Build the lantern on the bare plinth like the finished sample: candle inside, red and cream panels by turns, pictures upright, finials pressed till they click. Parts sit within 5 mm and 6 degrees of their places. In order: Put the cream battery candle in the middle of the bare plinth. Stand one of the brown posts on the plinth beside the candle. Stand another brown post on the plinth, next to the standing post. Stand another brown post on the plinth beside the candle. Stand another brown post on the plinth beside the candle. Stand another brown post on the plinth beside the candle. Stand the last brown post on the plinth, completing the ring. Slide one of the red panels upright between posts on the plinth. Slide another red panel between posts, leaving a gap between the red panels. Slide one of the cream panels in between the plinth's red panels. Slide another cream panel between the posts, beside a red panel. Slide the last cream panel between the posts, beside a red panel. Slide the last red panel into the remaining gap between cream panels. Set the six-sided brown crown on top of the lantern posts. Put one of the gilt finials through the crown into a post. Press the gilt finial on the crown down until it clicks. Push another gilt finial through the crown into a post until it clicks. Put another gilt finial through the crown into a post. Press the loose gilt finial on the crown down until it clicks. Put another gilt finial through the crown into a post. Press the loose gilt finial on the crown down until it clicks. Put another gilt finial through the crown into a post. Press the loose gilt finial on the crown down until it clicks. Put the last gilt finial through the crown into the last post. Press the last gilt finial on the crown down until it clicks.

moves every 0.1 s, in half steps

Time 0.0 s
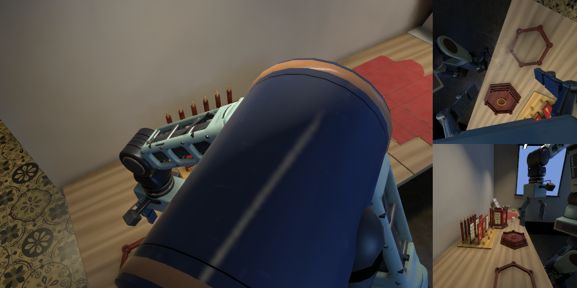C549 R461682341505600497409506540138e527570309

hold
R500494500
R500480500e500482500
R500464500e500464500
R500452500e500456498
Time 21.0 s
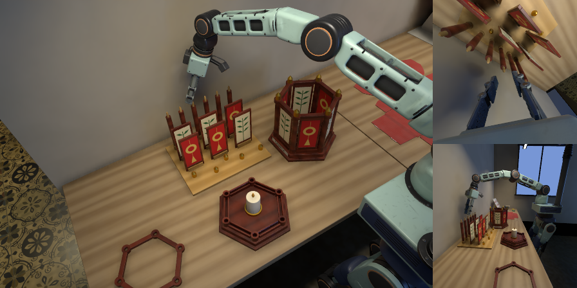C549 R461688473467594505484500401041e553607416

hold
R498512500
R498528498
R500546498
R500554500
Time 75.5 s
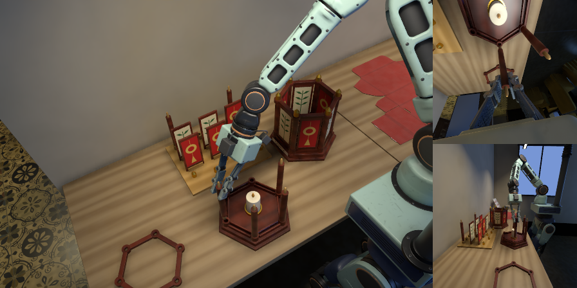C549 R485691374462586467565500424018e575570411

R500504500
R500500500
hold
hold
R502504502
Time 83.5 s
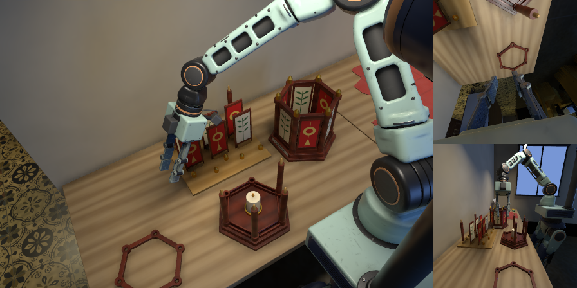C549 R453675384461588472556499417041e556569394

R482514602504514498500
R482516600502514500500
R482516600502512500500
R482516602502512498500
R480516602502512498500
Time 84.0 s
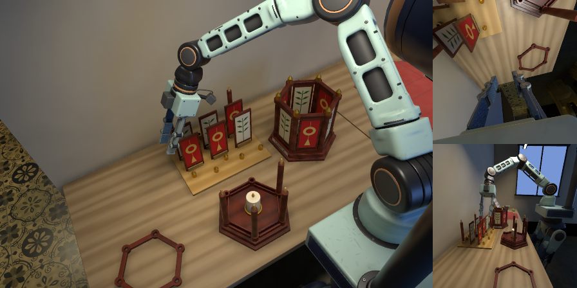C549 R448680412460589478546499411041e552578402

R482516600502512498500
R482516600504514498500
R482516600504514500500
R480516600502512500500
R482516602502512498500
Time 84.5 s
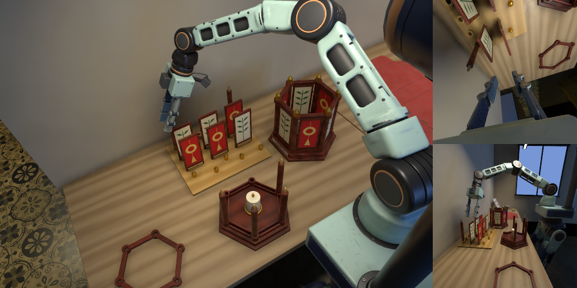C549 R443684440460590483536499407041e545592409

R482514600502512498500
R484514590502512500500
R484514576502510500500
R490518552502508500500
R494520526
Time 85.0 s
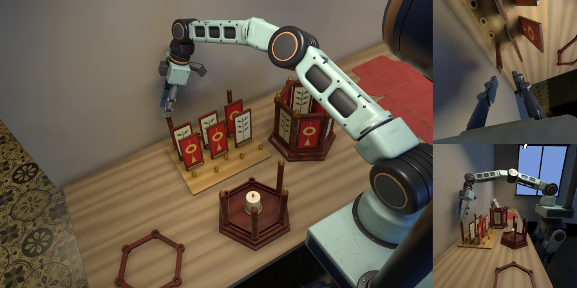C549 R440689459460591487528499404041e534610412

R498512510
hold
hold
R500500500
R500504500
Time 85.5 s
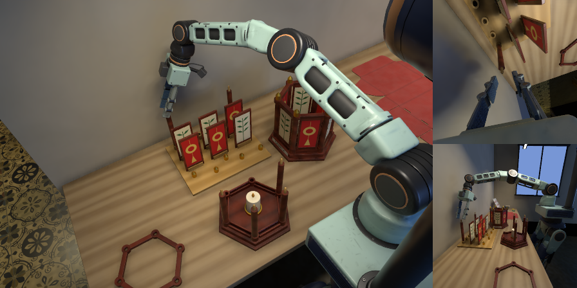C549 R440690460459591488528500404041e534612412

R496518504
R492534506
R492554504
R496562502
R500554502
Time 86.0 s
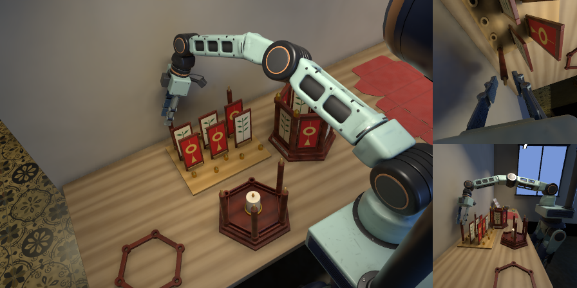C549 R438703461460591488528499404041e531619412

R500536502
R500518500
hold
R500500500
R500500500502500500472
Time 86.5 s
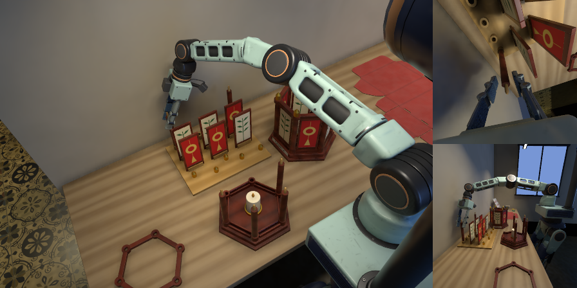C549 R438706461459591488528500404041e531622413

hold
hold
hold
hold
hold
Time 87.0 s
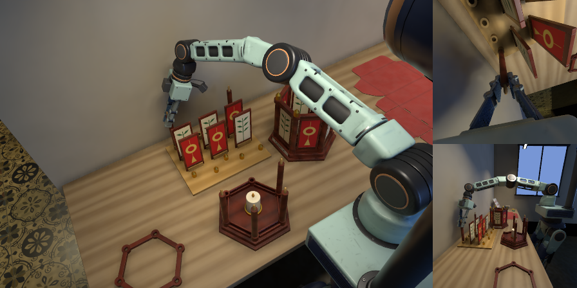C549 R438706461459591489528500404018e531621413

hold
hold
R500482500500500500490
R500464500
R498456496
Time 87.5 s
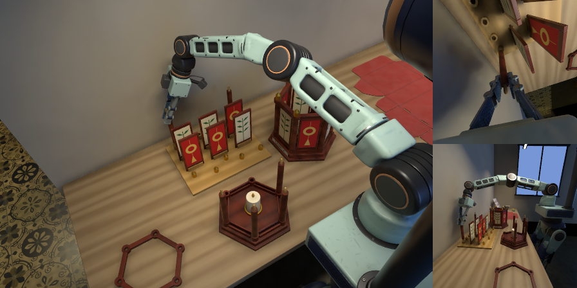C549 R438701461459591489528500404018e531619412

R492460488
R478472470498498500500
R464486448498496500500
R456494424500496500500
R458494406500496500500
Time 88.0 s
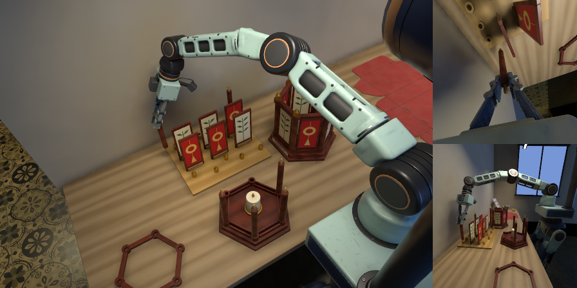C549 R430696447460591487530500405018e529612409

R476492396500494500500
R500494392500494500500e522434488
R530494398498494500500e540428490
R552494406498494500500e548426488
R572494418498494498500
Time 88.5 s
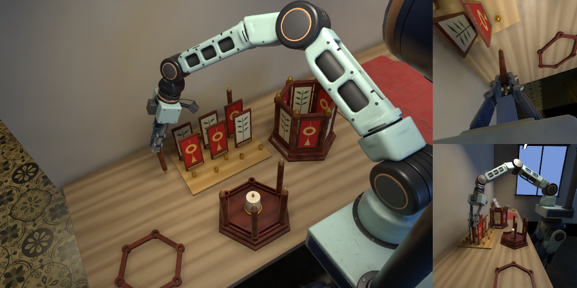C549 R436694420460590486534501406018e537593404

R586494430498494498500
R594496442498492498500
R598496448498492498500
R602496452498494498500
R604496460498494498500
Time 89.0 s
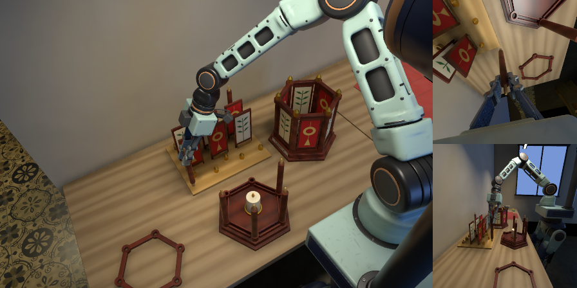C549 R462692405460590484539501408018e555576400

R606496464498494498500
R602496468498494498500
R590498474498494498500
R574502482498494498500
R546514490
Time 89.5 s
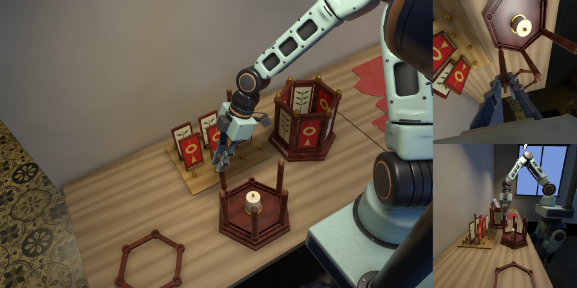C549 R484692398461591482543500410018e573567396

R518522496
R502516500
hold
hold
hold
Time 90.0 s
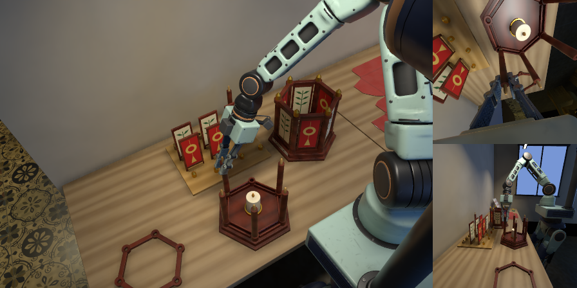C549 R487695397462591481544500410018e574568397

hold
R500500502500500502500
R500500506500500504500
R500504508500500506500
R498508504
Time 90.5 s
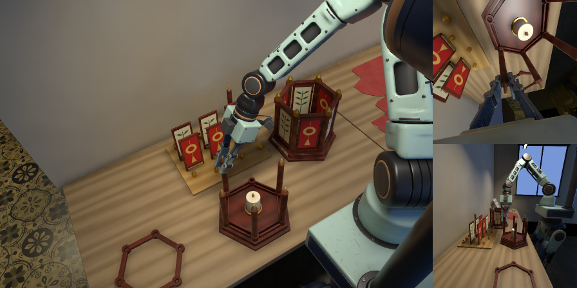C549 R487695399459589481544501410018e575570399

R498510500
R500510500
R500510500
R500510500
R500510500
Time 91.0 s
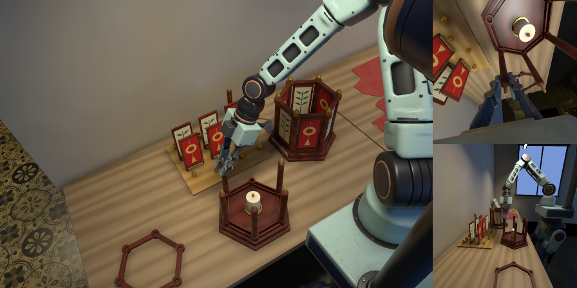C549 R486698399459589481544501410018e575571400

R500508500
R500508500
R500510500
R500510500
R500510500
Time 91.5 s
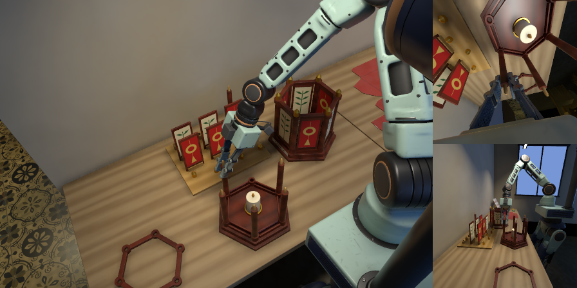C549 R486701398459589481544501410018e573572402

R500508500
R500500500
hold
R500500500
hold
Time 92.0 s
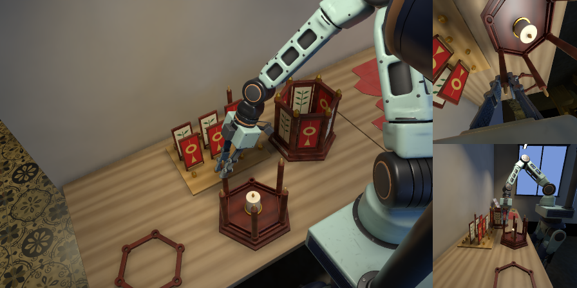C549 R486701398459589481544501410018e573573402

hold
hold
R500500500500500500510
hold
hold
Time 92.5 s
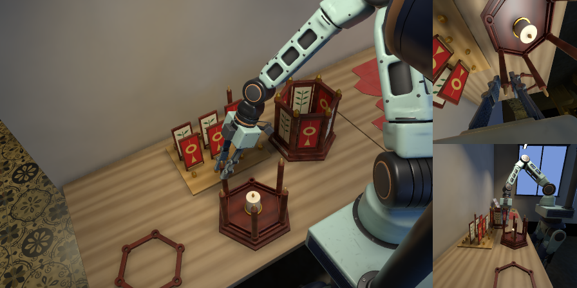C549 R486701398459589481544501410028e573573402

hold
hold
hold
hold
hold
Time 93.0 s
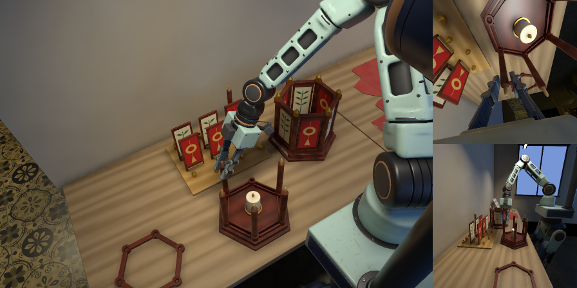C549 R486701398459589481544501410028e573573402

R500498500
R500494500
R502490500500500500513
R502478500
R500464500
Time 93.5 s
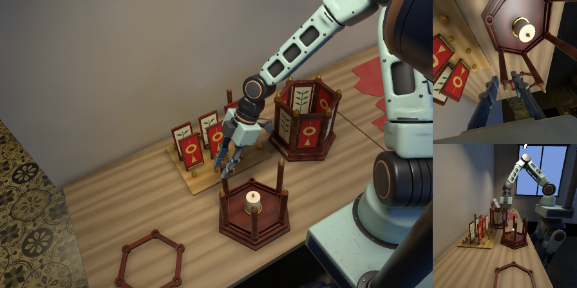C549 R487697399459589481544501410040e575571400

R500446502
R500434504
R502442522500502498500
R504462548500504498500
R504482578498508500500
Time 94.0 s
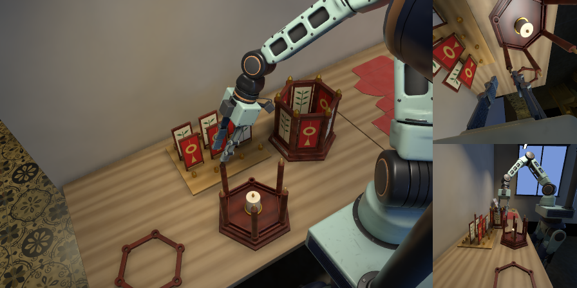C549 R487684404460590483542501409041e580565394

R508496600498510500500
R510502610500512500500
R508502612500512500500
R510504612502512500500
R510504610502512500500
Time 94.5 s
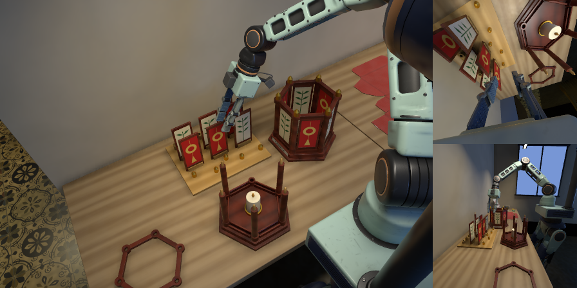C549 R490684436458590486531500405041e582574403

R510504610502514498500
R510504612500514498500
R508504608500512500500
R508504610502512500500
R508504610502512500500
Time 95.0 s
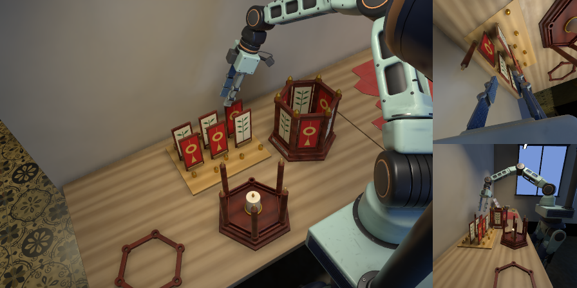C549 R493685466458590490520499402041e579586413

R508504610502514500500
R508506604502512500500
R508504592502510500500
R506510566502508500500
R502516536502506500500
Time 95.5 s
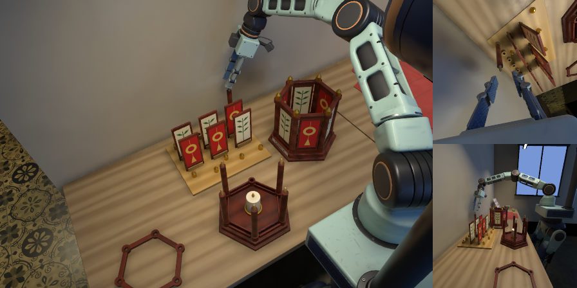C549 R495688489458591494512499401041e571602421

R500514516
hold
hold
hold
hold
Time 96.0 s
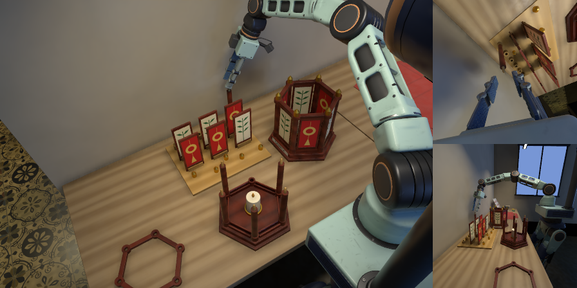C549 R495689490458591495511500401041e570604422

R498512500
R496526500
R498544500
R500552500
R500554500
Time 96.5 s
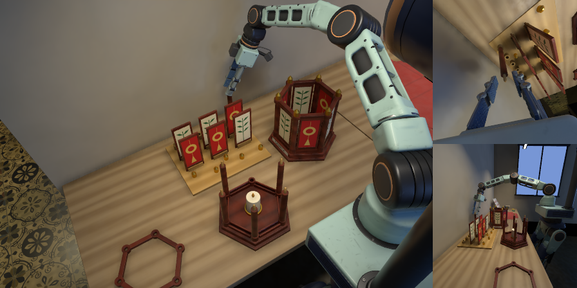C549 R495697490458591495511500401041e570608423

R500548500
R500538502
R500526500
R500512500
hold
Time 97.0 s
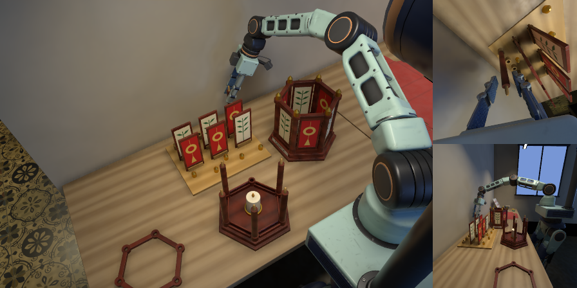C549 R495706490458591495511500401041e569613424

hold
R500500500500500500471
hold
hold
hold
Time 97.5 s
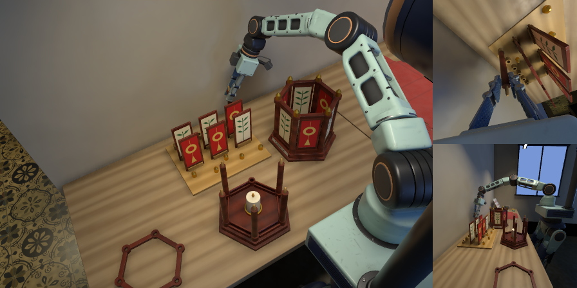C549 R495706490458591495511500401022e569613424

hold
hold
hold
R500498500500500500492
hold
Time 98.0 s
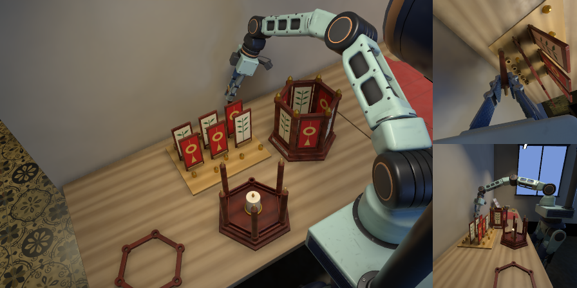C549 R495706490458591495511500401018e569613424

hold
hold
hold
hold
hold
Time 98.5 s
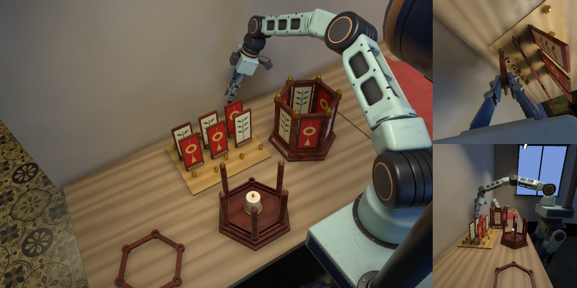C549 R495706490458591495511500401018e569613424

hold
R500484500
R500464500
R500444496
R502432492
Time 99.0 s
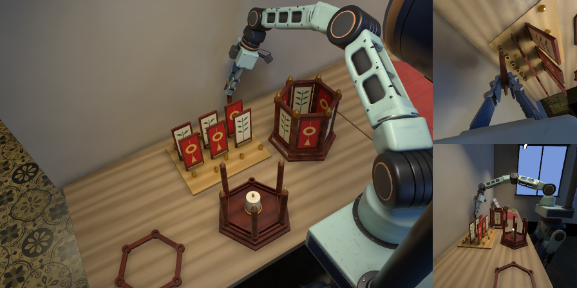C549 R495697490458591495511500401018e570609423

R504416486
R504400478500498500500
R504394472
R504392472e514442472
R506396468498496498500e516450472
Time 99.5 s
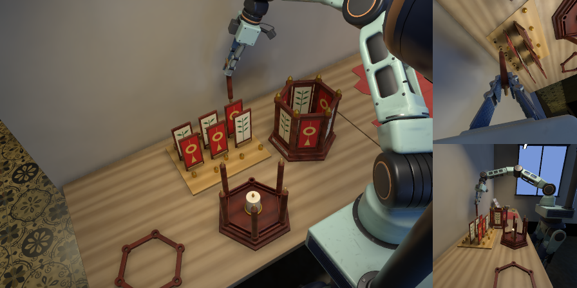C549 R496670484458591496511500401018e574592416

R506404458e516444466
R510424436498496500500
R514450416498494500500
R518476404498492500500
R520500396498492500500
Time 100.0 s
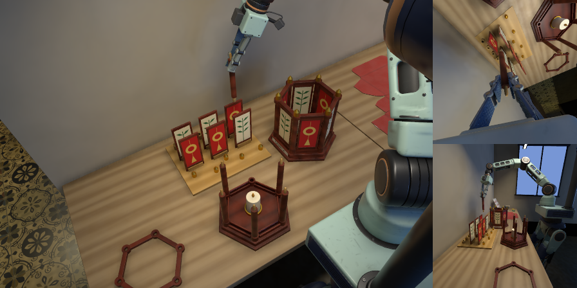C549 R499655463458591493516500401018e582574403

R518522396498494500500
R518536396498494500500
R518550404498492500500
R518560412498492498500
R516570414498494498500
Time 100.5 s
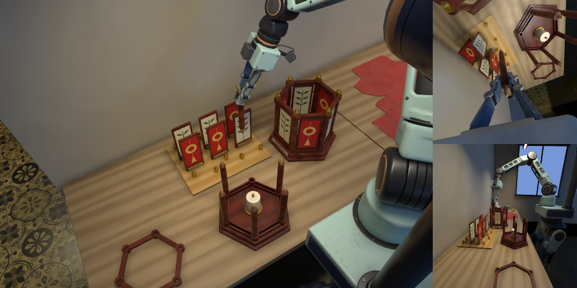C549 R504665439459591491522500402018e589563390

R514574416498494500500
R516572418498494500500
R516570422
R514568426500496500500
R512564434500494500500
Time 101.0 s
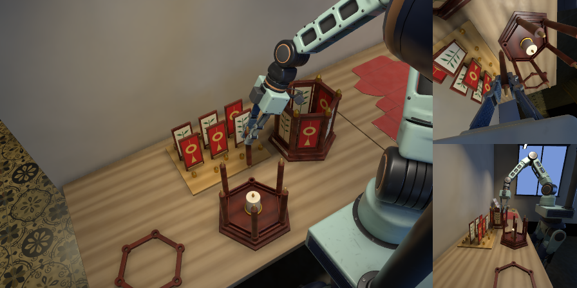C549 R507685417459590489526500403018e591562389

R510552458
R504538482
R502520494
hold
R500500500
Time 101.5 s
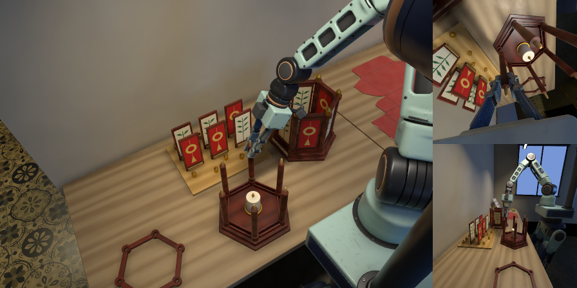C549 R509694411459590488528499404018e590565392

hold
hold
hold
R502500500
R506502502502500504500
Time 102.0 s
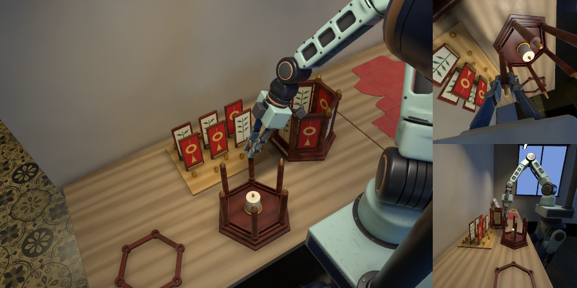C549 R509694411459590488528500404018e590565392

R506506502502500506500
R504510500
R500510500
R500510500
R500510500
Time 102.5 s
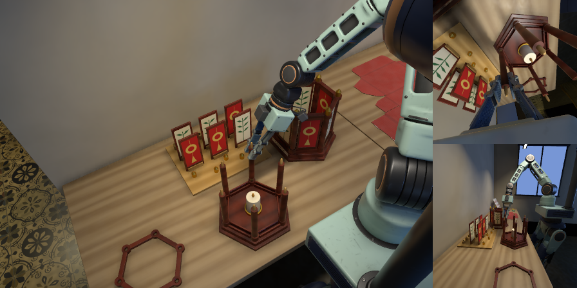C549 R509696411457589488528501404018e592567394

R500510500
R500510500
R500510500
R500510500
R500510500
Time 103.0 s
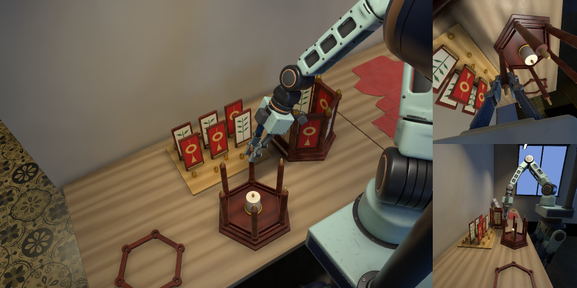C549 R509699411457589488528501404018e591568396

R500510500
R500510500
R500508500
R500504500
hold
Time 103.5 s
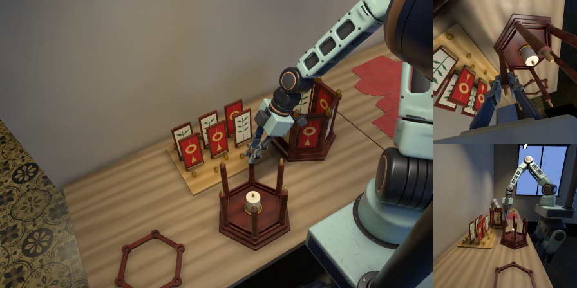C549 R509701411457589488528501404018e591570398

hold
R500500500
hold
hold
hold
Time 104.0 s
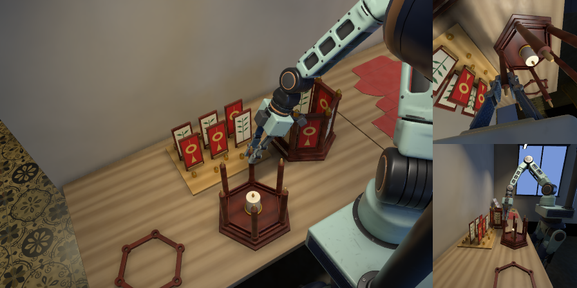C549 R509701411457589488528501404018e591569398

R500500500500500500510
hold
hold
hold
hold
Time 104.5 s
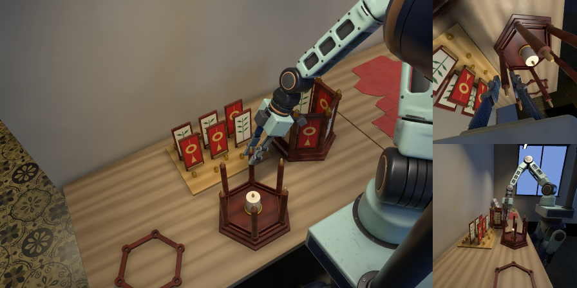C549 R509701411457589488528501404028e591569398

R500502500
R502502500
hold
R500496500
R500492500
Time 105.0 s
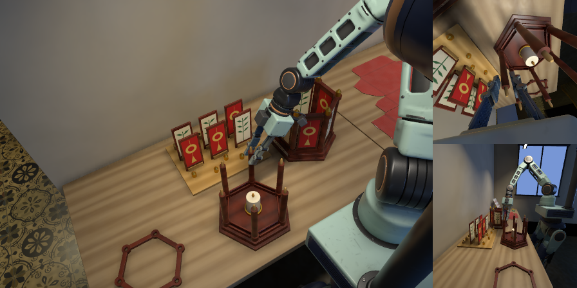C549 R509700411457589488528501404028e591569398

R500484500500500500513
R500474500
R500458500
R500440500
R496434504502498498491
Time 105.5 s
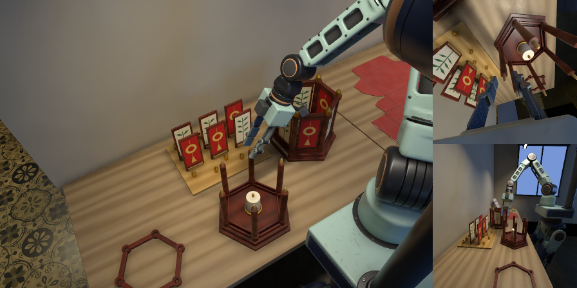C549 R510689411457590489528501404041e593564391

R484444518502496494500
R468464536502494488500
R452484560504492480500
R442498574508488476500
R438510578510488474500
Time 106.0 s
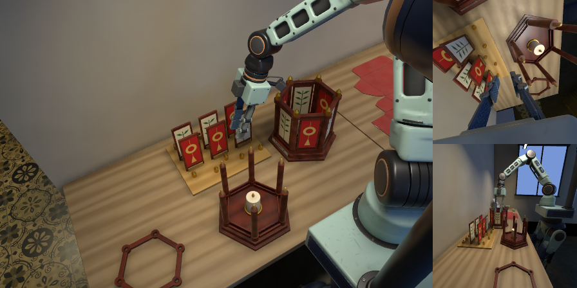C549 R498683425473596490536500407032e579563391

R440520578510490474500
R440526578512490474500
R442528576512488476500
R446528568512490478500
R458528556512492482500
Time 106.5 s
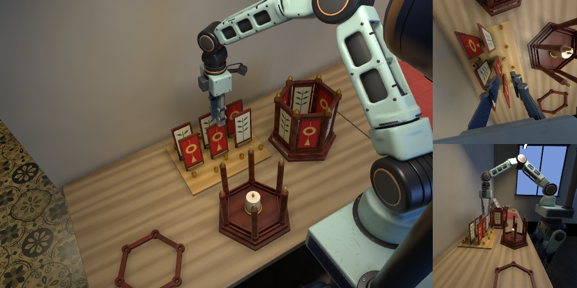C549 R483690445497600497545499411032e554579403

R474528534508494490500
R488522516506498496500
R498512506
hold
hold
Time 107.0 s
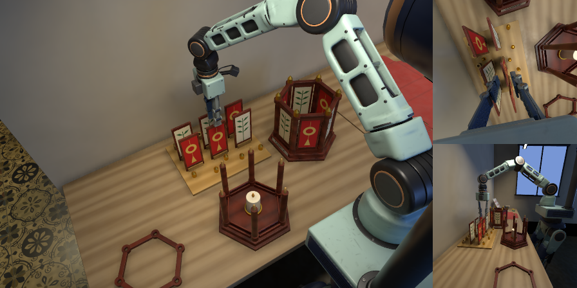C549 R481694448500600500546500411032e547584404

hold
R500514500
R500528500
R500542500
R500548502
